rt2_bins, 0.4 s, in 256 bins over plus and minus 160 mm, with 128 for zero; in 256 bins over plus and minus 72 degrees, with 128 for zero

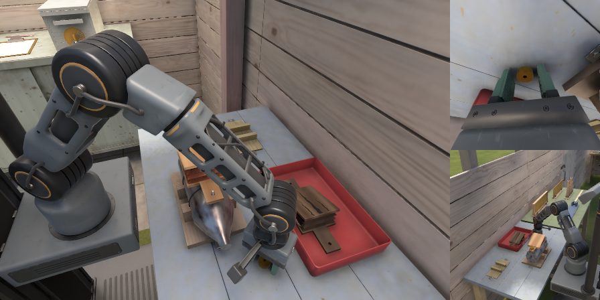R 456 -263 21, 0 0 -100, -62 79 0, 44. Camera 290 -488 564, 24 73 -64, 95 -32 -1

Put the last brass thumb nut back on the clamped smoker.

0 128 128 127 128 128 128 245
